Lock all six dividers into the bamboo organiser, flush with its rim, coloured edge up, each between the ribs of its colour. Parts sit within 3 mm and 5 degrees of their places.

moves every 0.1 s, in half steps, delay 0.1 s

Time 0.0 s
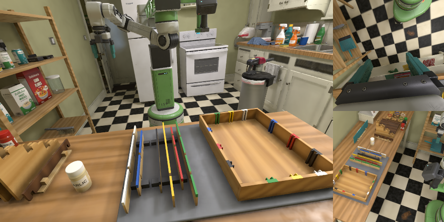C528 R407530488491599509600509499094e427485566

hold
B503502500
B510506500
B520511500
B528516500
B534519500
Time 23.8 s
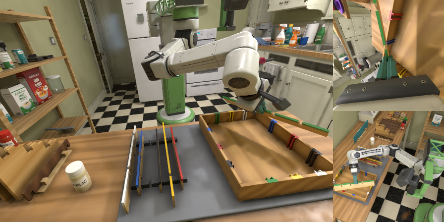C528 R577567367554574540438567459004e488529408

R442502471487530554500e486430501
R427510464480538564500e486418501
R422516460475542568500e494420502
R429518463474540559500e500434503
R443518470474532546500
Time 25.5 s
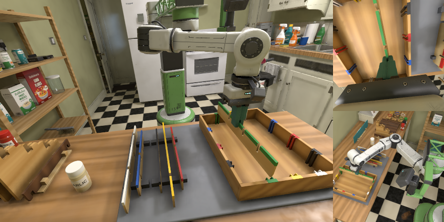C528 R554573355499600500401499489004e487508408

R500516500
R500518500
R500520500
R501522502
R500524500
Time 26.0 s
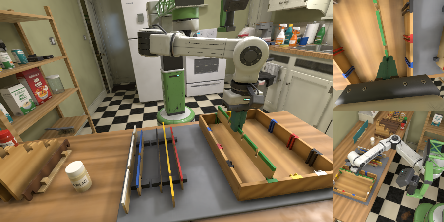C528 R554578355499600500401499489004e487511408

R498524501e500506500
R498524501
R501520502
R501520502
R500516500
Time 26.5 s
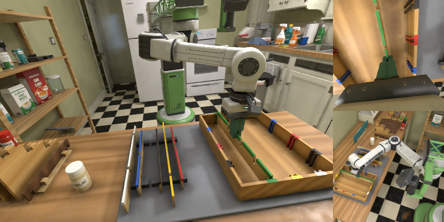C528 R554584355499600500401499489004e487514408

R500512500
R500508500
R500504500
R500500500
hold
hold
R500500500500500500513
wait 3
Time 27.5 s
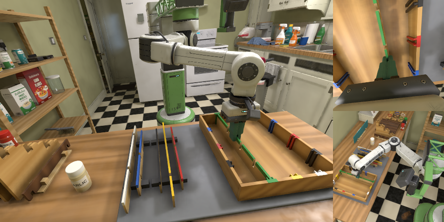C528 R554586355499600500401499489004e488515408

hold
hold
hold
hold
hold
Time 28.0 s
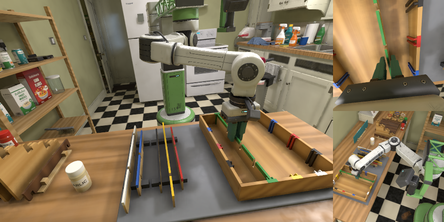C528 R554586355499600500401499489017e488515408

hold
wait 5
R501490502
R498476501
R494456499
R486444498
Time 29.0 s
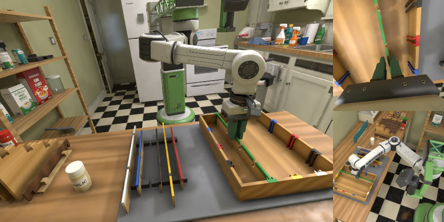C528 R553583355499600500401499489017e487513408

R463454493
R432474485e465482520
R399488477e451488531
R377496473e444500536
R363508471e445506537
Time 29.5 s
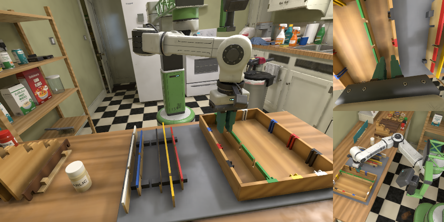C528 R536575351499600500401499489017e477509414

R366514472499500498500e450512536
R382520474e461516531
R406520479e474518522
R439516488500500500500e487512509
R469510495e494508505
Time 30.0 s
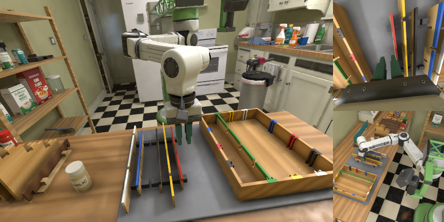C528 R506579344500600500401500490017e468513421

R489504498e498500501
hold
hold
hold
hold
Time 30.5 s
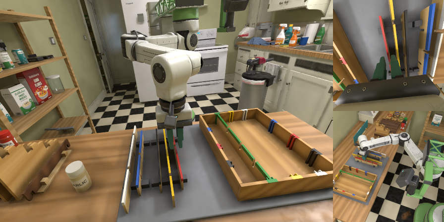C528 R504580343500600500401500490017e467513421

hold
hold
R503498500
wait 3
R500508500
R499518498
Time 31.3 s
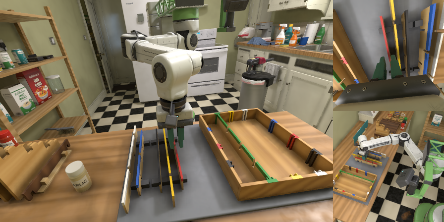C528 R504580343500600500401500489017e467513421

R499526498
R500530500
R501530502
R501528502
R498520501
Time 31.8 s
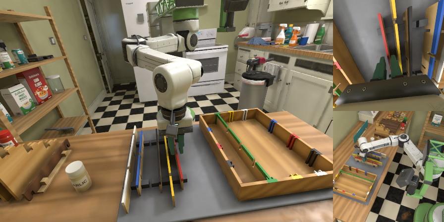C528 R504587343500600500401500490017e468518420

R500514500
R500506500
hold
hold
R500498500500500500483
hold
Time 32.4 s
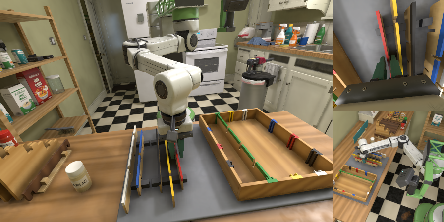C528 R504590343500600500401500490017e468519420

hold
hold
hold
hold
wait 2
R501490502
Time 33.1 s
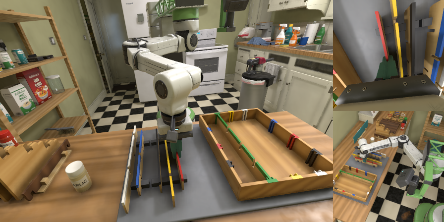C528 R504590343500600500401500490004e468519420

R501478502
R500452500
R500428500e500456500
R500416500e501444502
R503420500500502500500
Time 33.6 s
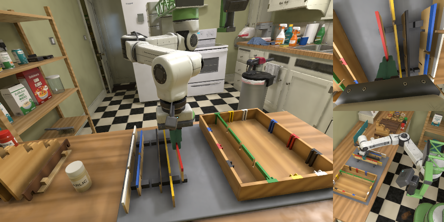C528 R504576343500600500401500489004e468510421

R514444499500512500500
R530468500500524500500
R559488499501544502500
R583494499500562500500e538488470
R603500499500576500500e549486465
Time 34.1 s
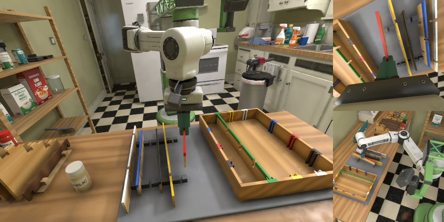C528 R516568343500600500402500520004e473505417

R610500502500584500500e555490463
R616500502500586500500e559488465
R617500504499588498500e563488464
R617506504499588498500e566498465
R614516506502584499500e570504467
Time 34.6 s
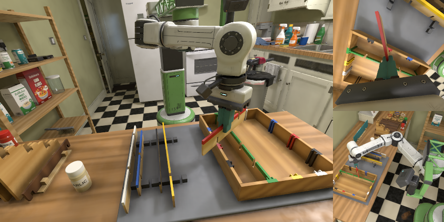C528 R546569344500600500445500584004e489503408

R599522507502574499500e564502473
R581522506500560500500e555508477
R551514502500540500500e537508486
R526510501500520500500
R508504501
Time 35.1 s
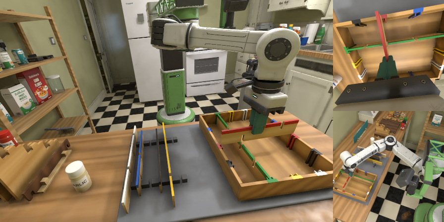C528 R564573345500600500488500599004e501504403

R503500500499502498500
hold
R500498500500500500500
hold
R498502501
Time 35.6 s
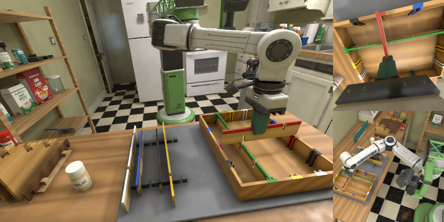C528 R565574345500600500489500599004e502505403

R497508502
R498512501
R500514500e500502497
R500516500e502504496
R500518500e502504499
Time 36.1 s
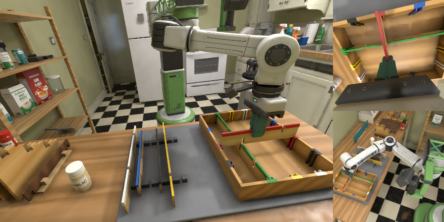C528 R564576345500600500489500599004e501505403

R498524501
R500520500500500500500
R500522500
R500526500
R498524501
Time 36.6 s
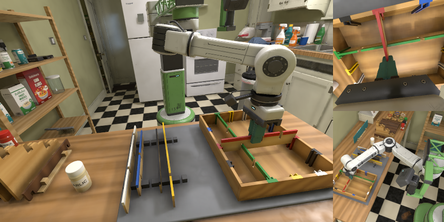C528 R564583345500600500489500599004e502509402

R500522500
R500518500
R501516502
R500514500
R500510500
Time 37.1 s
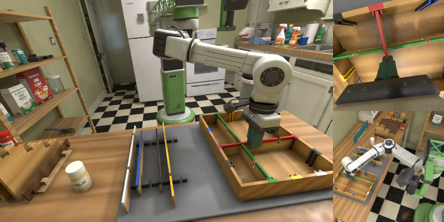C528 R564588345500600500489500599004e502512402

R500504500
R500502500
R500500500
hold
hold
R500500500500500500513
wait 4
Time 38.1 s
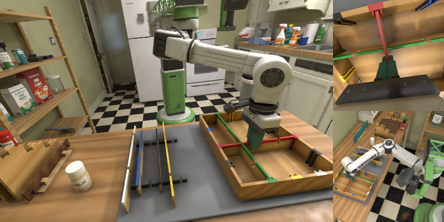C528 R564588345500600501489499599014e502512402

hold
hold
hold
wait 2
R500490500
R498478501502500499500
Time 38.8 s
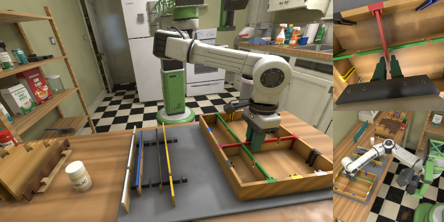C528 R564588345500600500489499599017e502512402

R498454501e498472501
R493438500500498500500e495458504
R476444500500488500500
R451464501500476500500
R418482500500462500500
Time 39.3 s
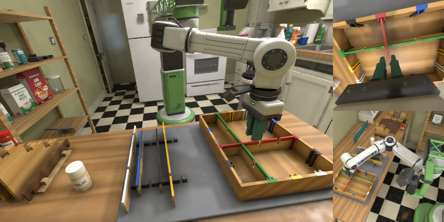C528 R561576345500600501483499599017e497505404

R394494498500452500500e429496532
R380500498500446500500e424498538
R376500499500442500500e428504537
R373500499500440500500e432506539
R373500499500440500500e438506540
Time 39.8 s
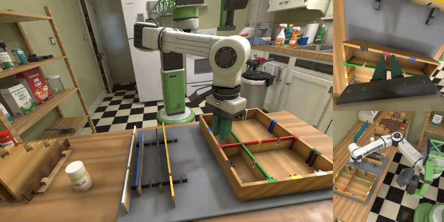C528 R531575344500600501441499581017e478505413

R371498500500440500500e442504542
R373498499500440500500e449506539
R373500499500440500500e455508537
R373502499498440501500e460510534
R373506499498440501500e467512529
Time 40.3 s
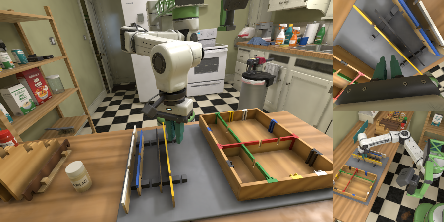C528 R497575343500600501407500538017e465507424

R377512498500442500500e475518523
R393520499500448500500e481520519
R414520501498458501500e487518509
R446516500498474501500e493510508
R473508500500486500500e498506501
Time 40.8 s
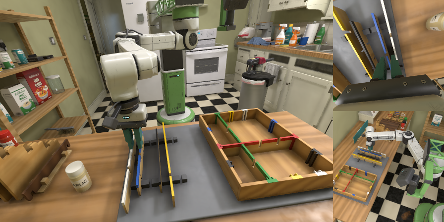C528 R469579343500600500400500494017e460512428

R492502499
hold
hold
R500498500
R500500500
R500508500
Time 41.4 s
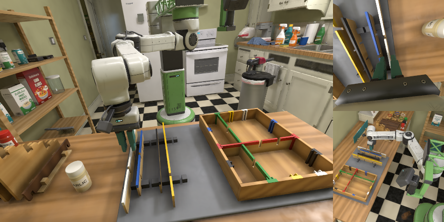C528 R467580343500600500401500490017e460512428

R500518500498500501500
R500524500
R500528500
R500530500
R500528500
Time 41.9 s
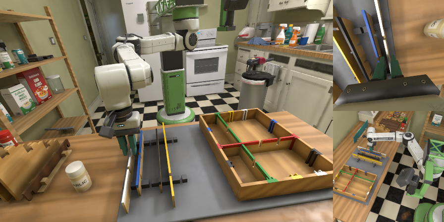C528 R467586342500600500401500490017e460516428

R500520500
R501514502
hold
R498502501
hold
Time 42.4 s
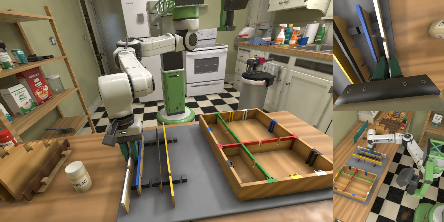C528 R467590343500600500401500490017e460518428

R500500500500500500483
hold
hold
hold
hold
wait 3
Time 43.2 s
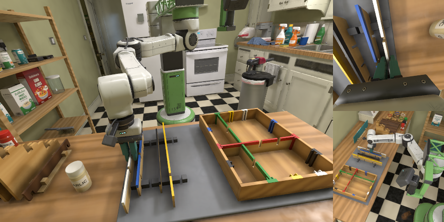C528 R467590342500600500401500490005e460518428

hold
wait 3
R500490500
R500476500
R500450500
R500428500e498456501
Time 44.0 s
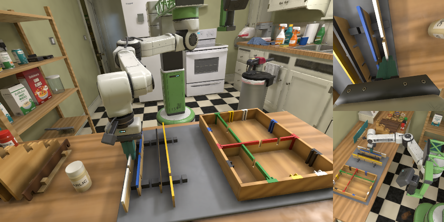C528 R467587343499600500401499490004e460516428

R501412502e500444503
R504408502500502500500e501446502
R517420503502512499500e506454501
R534434502502526499500
R564462506500548500500
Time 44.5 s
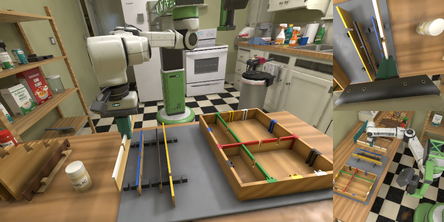C528 R470565343500600500400500496004e461503428

R590482509500568500500
R609496510500582500500e516478488
R616500510500588500500e523478481
R617500511500592500500e528478477
R617500511502592499500e534476475
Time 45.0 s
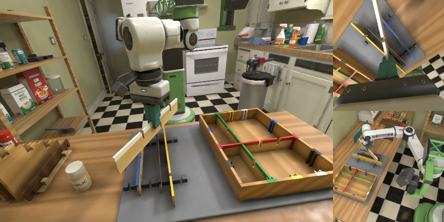C528 R495562345499600500420499559004e465497425

R617500511499594498500e539474472
R620500512500596500500e547480466
R623498512500596500500e553480464
R624498511500596500500e560478464
R623500512499598498500e565478463
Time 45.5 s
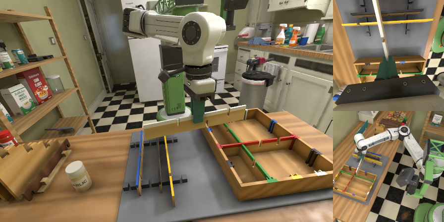C528 R527562349499600500493500600004e479491416

R623500512499598498500e570480464
R623504512500596500500e577484464
R624508511500596500500e583490464
R621522511499596498500e586498465
R619534510499594498500e588504468
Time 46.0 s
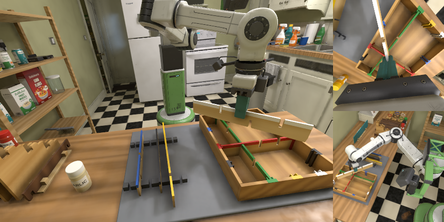C528 R560564352499600500573500568004e500487407

R606542510500584500500e584510473
R589540510500570500500e574516479
R559530506499548498500e548512487
R531516502499526498500e525506494
R511506502500510500500e508506497
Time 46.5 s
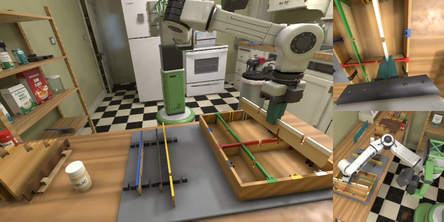C528 R583573355500600500599500513004e516490402

Re502504499
R500498500
R500496500500500500500
R500498500
R498502501
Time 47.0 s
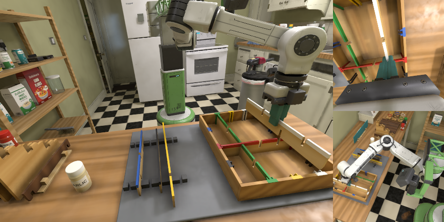C528 R584573355500600500599500511004e517491402

R498506501
R498510501
R498512501
R500514500499500498500
R500516500
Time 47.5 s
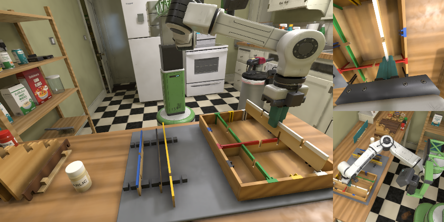C528 R584576355500600500599500511004e516492402

R501520502
R500524503
R500524500
R500524500
R501524502e506506498
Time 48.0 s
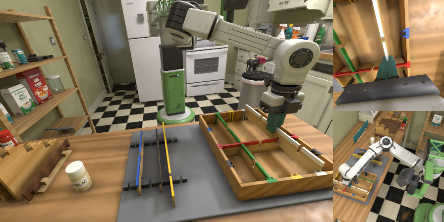C528 R584582355500600500599500511004e516496401

R500522500e508506497
R500518500
R500518500
R500514500
R500510500
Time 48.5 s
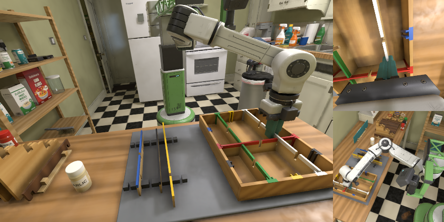C528 R584588355500600500599500511004e517499400

R498502501
R498500501
hold
R500498500
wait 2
R500500500500500500513
